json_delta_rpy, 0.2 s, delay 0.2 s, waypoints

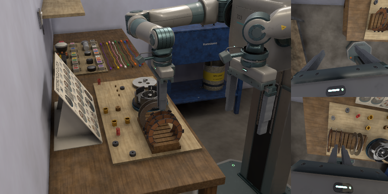R 551 55 977, 0 0 -100, -18 -98 0, 16. L 455 391 1080, 0 0 -100, 0 -100 0, 128. Base. Camera 1021 977 1552, -36 -81 -46, -91 41 -2

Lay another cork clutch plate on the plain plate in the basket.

{"right": {"position": {"x": 0.5, "y": 0.6, "z": -11.2}, "rotation": {"roll": 0.1, "pitch": 0.0, "yaw": 0.1}}, "left": {"position": {"x": 0.2, "y": 0.9, "z": -0.4}}, "base": {"forward": 0.2, "left": 0.4, "turn_left": 0.0}}
